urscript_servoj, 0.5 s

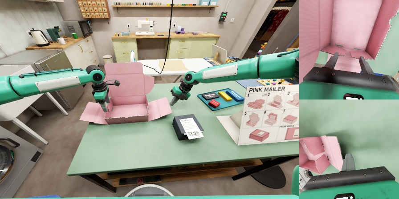R joints 117 33 -137 93 141 -46 23, 622 -157 55, -4 42 -91, 8 -90 -42, 0. L joints 102 49 -104 104 97 -85 -30, 574 258 89, -2 1 -100, -99 -12 2, 68. Torso joints 524. Base. Head -1 41. Camera 138 -1 523, 75 -1 -66, -1 -100 0
servoj([2.0419, 0.5755, -2.3969, 1.6300, 2.4618, -0.8036, 0.3934]) # right
rq_move(255) # right
servoj([1.7796, 0.8592, -1.8100, 1.8156, 1.6950, -1.4815, -0.5225]) # left
rq_move(97) # left
set_torso([0.524])
set_base([0.000, 0.000, 0.0000])
set_head([-0.0093, 0.7230])

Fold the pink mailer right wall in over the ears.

servoj([1.9852, 0.5880, -2.2080, 1.6386, 2.3065, -0.8922, 0.5772]) # right
servoj([1.7729, 0.8568, -1.8128, 1.8073, 1.6979, -1.4786, -0.5292]) # left
rq_move(95) # left
set_torso([0.523])
set_base([0.000, 0.000, -0.0001])
